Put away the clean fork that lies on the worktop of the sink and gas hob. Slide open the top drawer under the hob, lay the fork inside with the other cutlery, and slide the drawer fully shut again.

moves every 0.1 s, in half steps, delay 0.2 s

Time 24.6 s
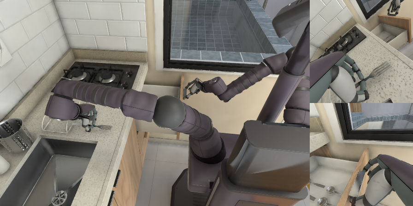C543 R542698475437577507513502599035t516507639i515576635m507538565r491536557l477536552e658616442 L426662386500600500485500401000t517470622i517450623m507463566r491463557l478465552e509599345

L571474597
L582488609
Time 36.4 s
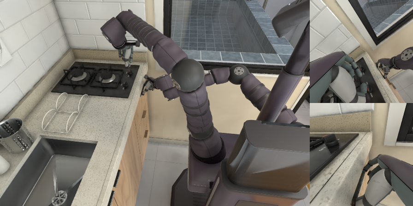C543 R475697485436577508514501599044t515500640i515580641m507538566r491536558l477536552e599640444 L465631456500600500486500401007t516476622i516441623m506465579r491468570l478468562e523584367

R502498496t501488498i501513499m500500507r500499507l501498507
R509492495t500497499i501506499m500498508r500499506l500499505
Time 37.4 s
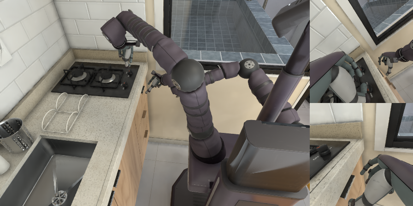C543 R488687483436577508514501599056t515492640i515592641m507535579r491532569l478532562e615630447 L465631456500600500486500401007t516476622i516441623m506465579r491468570l478468562e523585367

hold
hold
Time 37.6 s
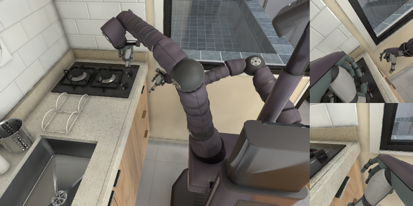C543 R492685482436577508514501599058t515491640i515594640m507535579r491532570l478532563e618628447 L465631456500600500486500401007t516476622i516441623m506465579r491468570l478468562e523585367

hold
hold
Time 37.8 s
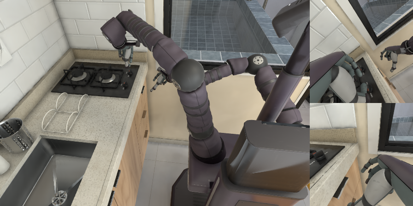C543 R493684482436577508514501599058t515491640i515594640m507535579r491532570l478532563e618628447 L465631456500600500486500401007t516476622i516441623m506465579r491468570l478468562e523585367

hold
hold
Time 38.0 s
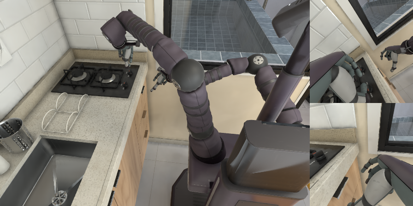C543 R493684482436577508514501599058t515491640i515594640m507535579r491532570l478532563e618628447 L465631456500600500486500401007t516476622i516441623m506465579r491468570l478468562e523585367

hold
hold
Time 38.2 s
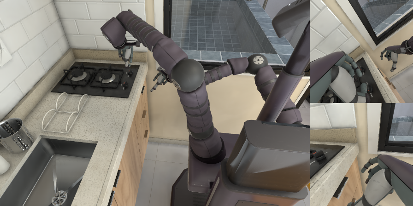C543 R493684482436577508514501599058t515491640i515594640m507535579r491532570l478532563e618628447 L465631456500600500486500401007t516476622i516441623m506465579r491468570l478468562e523585367

hold
hold
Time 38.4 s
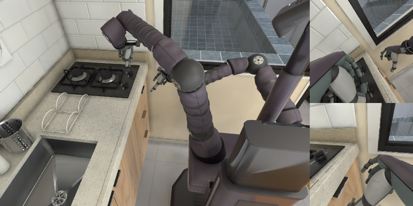C543 R493684482437577508514501599058t515491640i515594640m507535579r491532570l478532563e618628447 L465631456500600500486500401007t516476622i516441623m506465579r491468570l478468562e523585367

hold
hold
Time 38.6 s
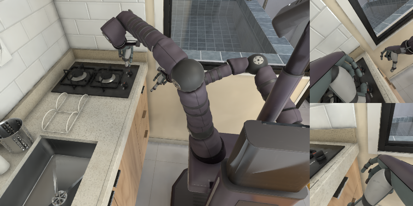C543 R493684482437577508514501599058t515491640i515594640m507535579r491532570l478532563e618628447 L465631456500600500486500401007t516476622i516441623m506465579r491468570l478468562e523585367

done
